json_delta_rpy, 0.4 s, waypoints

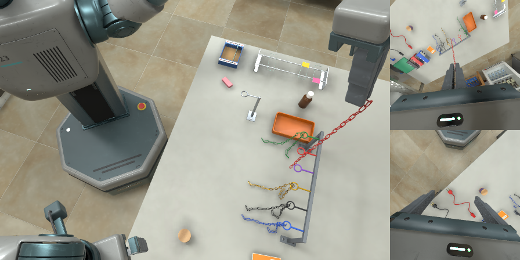R 640 63 178, 0 0 -100, 0 100 0, 128. L 574 522 478, 28 19 -94, -46 89 5, 5. Camera 678 240 797, -38 13 -92, 35 94 -1

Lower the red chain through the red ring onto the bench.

{"right": {"position": {"x": 0.2, "y": -0.1, "z": -0.3}, "rotation": {"roll": 0.0, "pitch": -0.1, "yaw": 0.0}}, "left": {"position": {"x": -27.4, "y": 44.0, "z": -1.7}, "rotation": {"roll": 0.5, "pitch": -0.2, "yaw": -0.1}, "grip": 0.00}}
